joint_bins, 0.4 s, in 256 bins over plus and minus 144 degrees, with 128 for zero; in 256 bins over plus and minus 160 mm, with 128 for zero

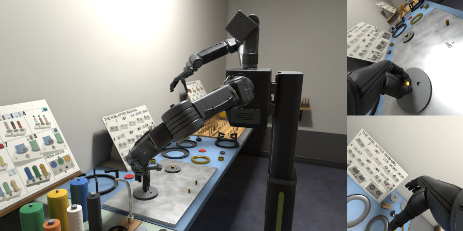R joints -9 133 7 121 97 -37 48, 479 -305 368, 0 0 -100, 100 0 0, 81, tips 13 -10 103, 18 89 104, 3 89 105, -11 90 102, -24 88 86. L joints 67 73 -105 102 114 -31 -65, 408 289 37, 0 2 -100, -35 94 2, 6, tips 14 -30 104, 21 -48 105, 4 -49 105, -8 -34 49, -18 -34 44. Torso joints 779. Base. Camera -52 1158 555, 35 -91 -21, -93 -36 0

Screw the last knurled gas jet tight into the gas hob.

128 128 128 128 128 128 128 255 128 128 128 128 128 128 128 128 128 128 128 128 128 128 128 131 118 128 116 131 102 97 0 128 128 128 128 128 128 128 128 128 128 127 127 128 127 128 128 128 128 128
